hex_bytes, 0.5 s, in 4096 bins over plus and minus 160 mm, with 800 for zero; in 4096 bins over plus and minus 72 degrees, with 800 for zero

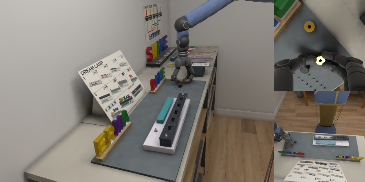R 253 514 1297, 0 100 0, 94 0 34, 13, tips 0 -19 157, 15 15 159, -15 18 160. Base. Camera 1392, -3 39 92, 100 9 0

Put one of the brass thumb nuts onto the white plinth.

4F263849C7F97FE5E4FFF8007EF81080080D80D80080E804800800800
